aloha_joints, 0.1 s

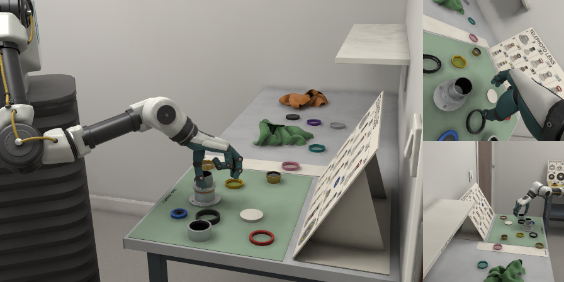R joints -3 35 109 25 -58 5, 464 -393 91, 14 -12 -98, 99 10 13, 67, tips 15 6 124, 24 88 126, 6 88 125, -10 41 66, -21 39 60. Torso joints 404. Base. Camera 159 -1483 604, 24 91 -34, 96 -27 -3
[-0.054, 0.619, 1.901, 0.431, -1.012, 0.091, 0.70, 0.015, 0.006, 0.124, 0.024, 0.088, 0.126, 0.006, 0.088, 0.125, -0.010, 0.041, 0.066, -0.021, 0.039, 0.060, 0.404, 0.000, 0.000, 0.000]

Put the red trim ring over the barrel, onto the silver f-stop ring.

[-0.084, 0.645, 1.787, 0.287, -0.790, 0.212, 0.71, 0.015, 0.006, 0.124, 0.024, 0.088, 0.126, 0.006, 0.089, 0.125, -0.010, 0.041, 0.065, -0.021, 0.039, 0.059, 0.403, 0.000, 0.000, 0.000]
